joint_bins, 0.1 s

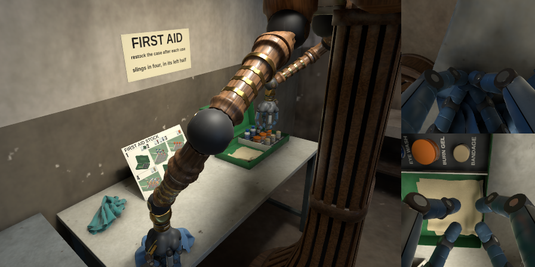R joints 86 78 -134 118 54 -55 -83, 423 -431 996, 6 5 -100, -63 77 0, 38, tips 0 -29 179, 29 0 179, 0 28 179, -28 0 179. L joints 91 68 -142 84 59 -42 -97, 349 621 819, -2 5 -100, 45 89 4, 10, tips 0 14 179, 14 0 179, 1 -16 179, -14 1 178. Torso joints 648. Base. Camera -231 1122 1678, 56 -73 -40, -81 -59 -5

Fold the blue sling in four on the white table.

128 128 128 128 128 128 128 49 128 128 128 128 128 128 128 128 128 128 128 128 128 128 128 128 128 128 128 2 128 126 128 126 128 129 128 130 128 130 128 128 128 128 128 128
